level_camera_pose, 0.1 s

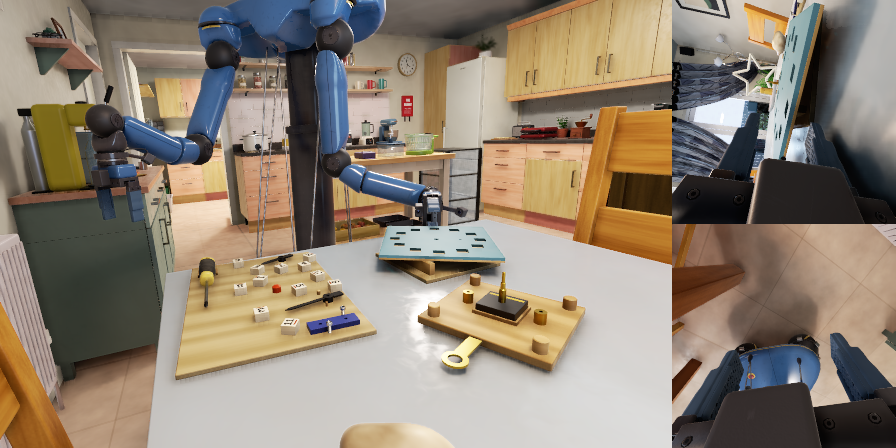R -532 164 859, 0 100 0, -91 0 41, 94. L 240 220 891, -21 7 -98, 1 100 7, 50. Base. Camera 267, -1 24 97, 100 5 0
R367541465500600500409500541094 L560555473479507402501600507050 B500500500

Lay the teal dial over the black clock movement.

L560555471479507402501600507050
